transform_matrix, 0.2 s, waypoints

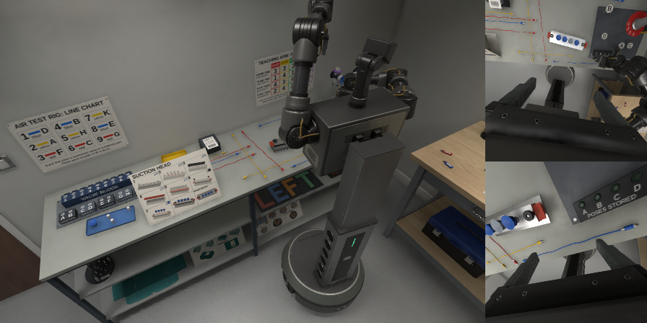R 493 -232 161, -6 26 -96, -9 -96 -25, 110. L 457 -10 666, 0 0 -100, 0 -100 0, 110. Base. Camera -737 676 1248, 70 -17 -69, -29 -95 -7
right matrix: 0.994 -0.088 -0.063 0.493 -0.069 -0.963 0.261 -0.232 -0.083 -0.255 -0.963 0.161; gripper: 0.110
left matrix: 1.000 0.001 -0.001 0.457 0.001 -1.000 0.001 -0.010 -0.001 -0.001 -1.000 0.666; gripper: 0.110
base: 0.000 0.000 0.000

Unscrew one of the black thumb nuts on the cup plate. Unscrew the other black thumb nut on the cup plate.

right matrix: 1.000 0.022 -0.021 0.513 0.023 -0.998 0.054 -0.226 -0.020 -0.054 -0.998 0.171
base: 0.000 0.000 0.001
